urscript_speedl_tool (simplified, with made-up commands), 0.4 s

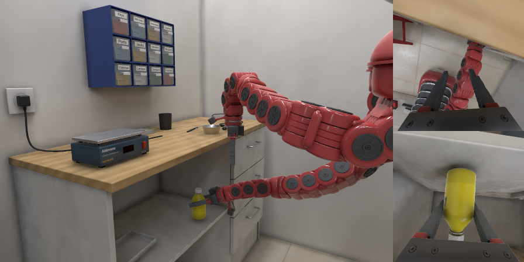R -11 529 1166, -79 41 45, -50 1 -87, 58. L 136 287 1012, 0 100 0, 14 0 99, 50. Camera 1025, 0 17 99, 100 1 0

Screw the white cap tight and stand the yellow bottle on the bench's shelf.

right: speedl(in_tool([0.017, 0.000, 0.009, 0.00, 0.00, 0.00]), a=5)
right: rq_move(84)
left: speedl(in_tool([0.000, 0.000, 0.000, 0.00, 0.00, 0.00]), a=5)
left: rq_move(97)
